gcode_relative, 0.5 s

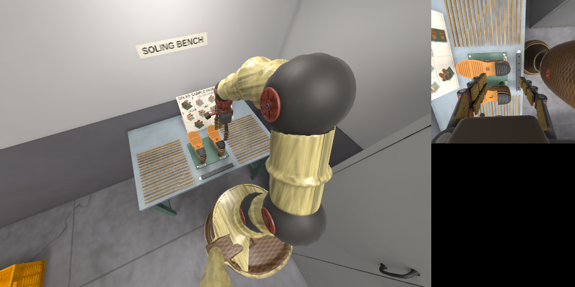R 464 -72 299, -1 0 -100, -100 1 1, 76. Base. Camera 38 162 956, 48 -22 -85, -41 -91 0

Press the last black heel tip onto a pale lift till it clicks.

M2
